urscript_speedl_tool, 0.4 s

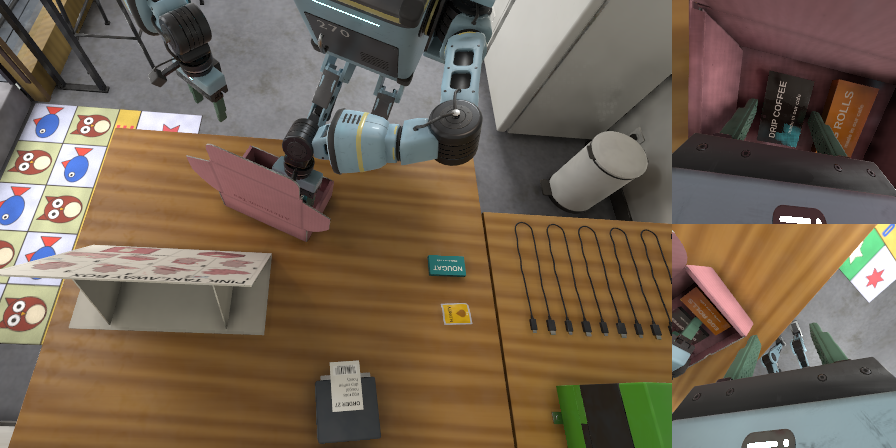R -241 722 622, -1 100 0, -76 -1 65, 69. L -42 868 447, -10 97 -23, -91 0 41, 72. Base. Camera 889, 7 91 41, 100 -8 0

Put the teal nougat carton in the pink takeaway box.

speedl(in_tool([0.000, 0.000, 0.000, 0.00, 0.00, 0.00]), a=5) # right
rq_move(95) # right
speedl(in_tool([0.012, 0.008, -0.060, 0.01, 0.00, -0.04]), a=5) # left
rq_move(75) # left
set_base([0.000, 0.000, 0.000])
